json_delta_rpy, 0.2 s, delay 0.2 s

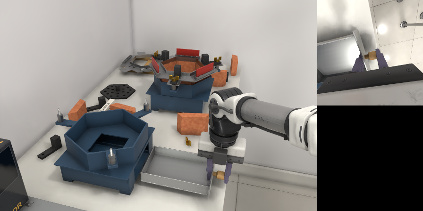R 628 26 816, 0 0 -100, -98 17 0, 33. Base. Camera 714 625 1369, 10 -86 -50, -99 -12 0

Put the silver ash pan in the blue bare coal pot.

{"arm": {"position": {"x": 4.9, "y": -1.2, "z": -1.0}, "grip": 0.00}}
